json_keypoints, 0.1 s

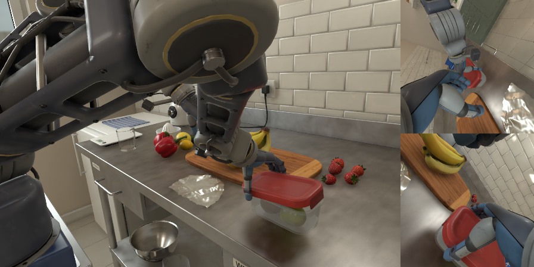R 694 -228 70, 19 -4 -98, 98 4 19, 81, tips 14 -11 102, 18 95 100, 4 94 103, -10 94 99. L 645 -99 169, 25 2 -97, -9 100 0, 51, tips 12 -7 105, 18 -71 105, 3 -71 105, -10 -71 102. Camera 224 -598 370, 60 75 -27, 76 -64 -8
{"right": {"points": [671.0, -222.7, 187.4, 644.3, -229.4, 60.2, 743.0, -225.6, 79.1], "thumb": [13.7, -10.9, 102.3], "index": [18.0, 94.9, 99.9], "middle": [4.0, 93.6, 103.3], "ring": [-9.8, 94.5, 99.5]}, "left": {"points": [614.2, -102.0, 284.6, 641.5, -64.1, 168.6, 647.8, -134.9, 168.6], "thumb": [12.2, -7.3, 104.6], "index": [17.8, -70.7, 105.3], "middle": [3.3, -71.4, 105.1], "ring": [-10.1, -71.3, 102.4]}}

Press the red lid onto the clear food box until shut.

{"right": {"points": [670.8, -231.5, 186.2, 645.8, -232.9, 59.1, 741.6, -230.5, 77.7], "thumb": [11.4, 37.1, 101.4], "index": [17.1, 58.1, 103.8], "middle": [4.7, 68.9, 104.2], "ring": [-9.2, 84.4, 102.5]}, "left": {"points": [614.2, -102.1, 284.6, 641.5, -64.1, 168.5, 647.8, -134.9, 168.6], "thumb": [11.8, -7.5, 104.6], "index": [17.8, -71.1, 105.3], "middle": [3.3, -71.6, 105.1], "ring": [-10.0, -70.7, 102.4]}}
